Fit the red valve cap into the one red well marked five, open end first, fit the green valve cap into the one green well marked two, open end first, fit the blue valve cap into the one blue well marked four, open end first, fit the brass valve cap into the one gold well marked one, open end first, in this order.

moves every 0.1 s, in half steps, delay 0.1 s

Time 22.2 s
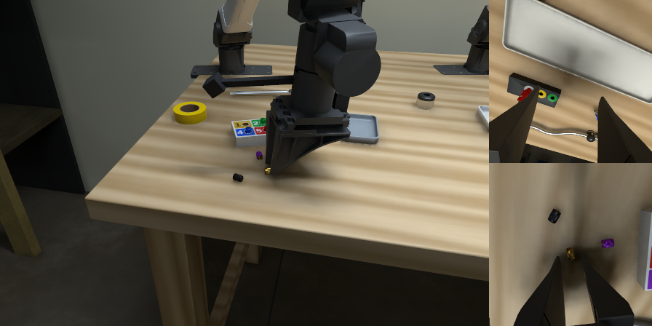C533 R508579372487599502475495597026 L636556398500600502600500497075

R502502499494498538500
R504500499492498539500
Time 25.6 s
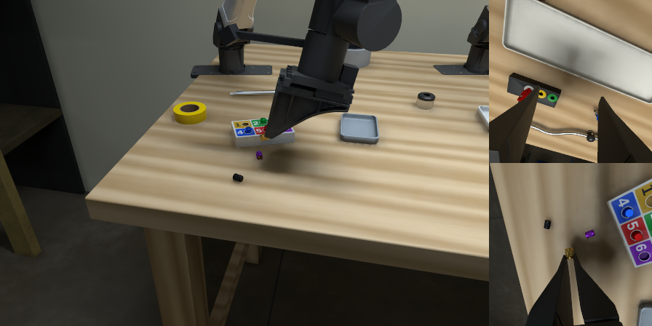C533 R506567378483598488510514599009 L636556398500600502600500497075

R493482522483524468500
R491484523484524469500
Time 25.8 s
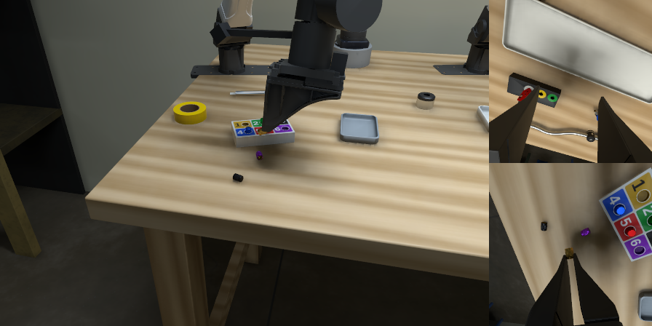C533 R505566380492598484520518596009 L636556398500600502600500497075

R493486522484524469500
R491488523484524469500
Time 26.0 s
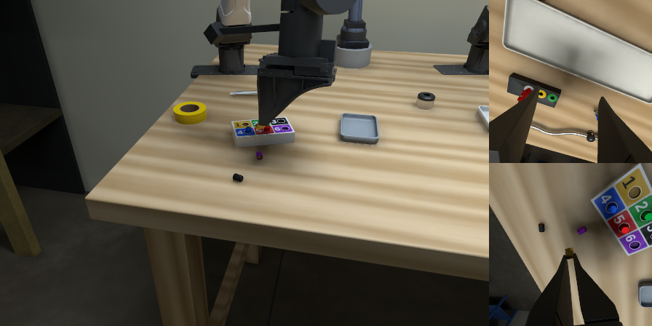C533 R504565382500598479529520594009 L636556398500600502600500497075

R491490523484524469500
R491490523484526469500
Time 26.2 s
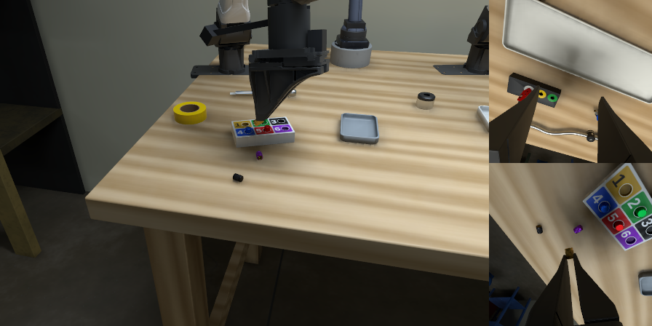C533 R503564384508596474538521590009 L636556398500600502600500497075

R491492523484526469500
R491492523484524469500
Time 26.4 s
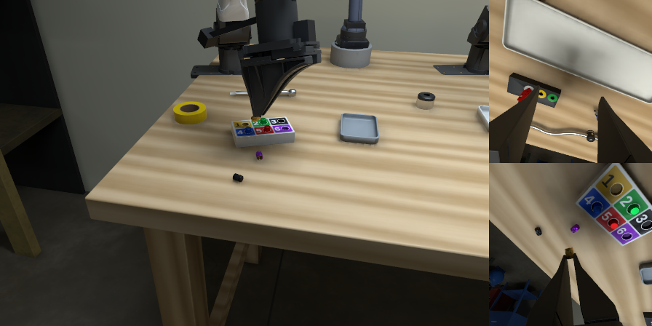C533 R503563386515594468548521585009 L636556398500600502600500497075

R491492526484524469500
R491494526485524467500
